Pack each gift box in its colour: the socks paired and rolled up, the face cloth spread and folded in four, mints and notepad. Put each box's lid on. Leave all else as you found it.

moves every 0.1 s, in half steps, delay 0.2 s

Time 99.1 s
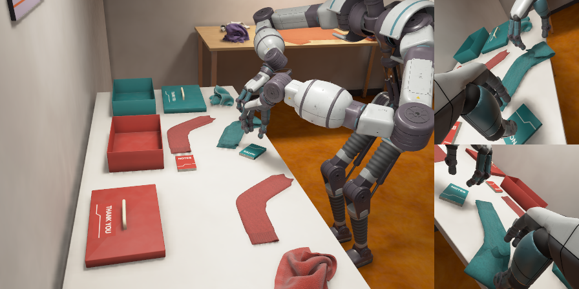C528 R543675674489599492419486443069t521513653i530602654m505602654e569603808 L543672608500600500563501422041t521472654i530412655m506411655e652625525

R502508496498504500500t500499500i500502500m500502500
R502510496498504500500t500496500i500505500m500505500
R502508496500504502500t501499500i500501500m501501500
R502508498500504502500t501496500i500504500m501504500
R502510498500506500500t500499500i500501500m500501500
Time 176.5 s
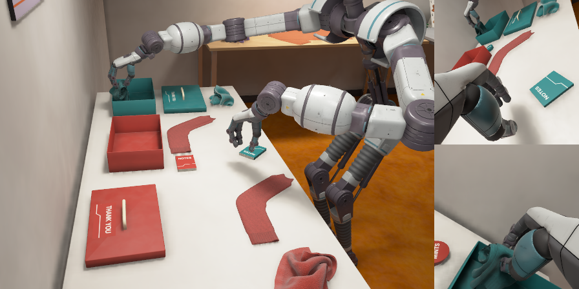C528 R390659700479598496404479482011t521543651i530574654m506576654e525607767 L531669575500600500573500431041t521472654i530412655m506411655e651616508

R498526500
R500526502e500504496
R498526500
R498524500
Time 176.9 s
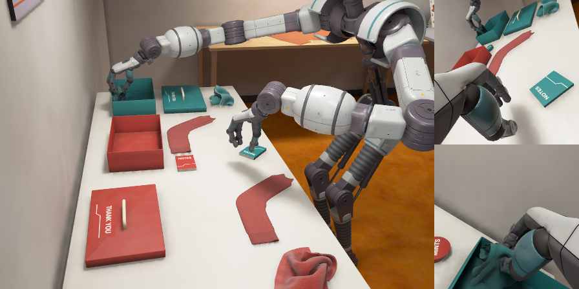C528 R389666700480598496404479481011t521543651i530574654m506575654e525610763 L531669575500600500573500431041t521472654i530412655m506411655e651616508

R498528498m500498499
R498526500t502507499
R506524501
R512526503
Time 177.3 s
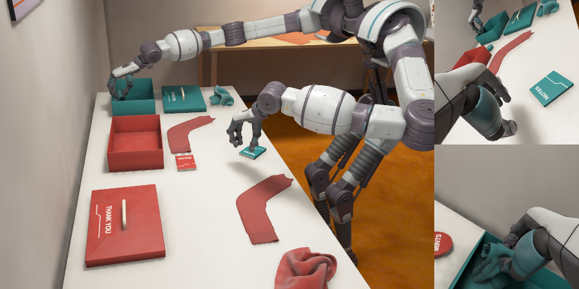C528 R388671700479598496404479481011t521543651i530574654m506574653e525611762 L531669575500600500573500431041t521472654i530412655m506411655e651616508

R514530505t502508498i499495499m500498500
R514522503
R516514503t502508498
R518514502i500493498m500497499
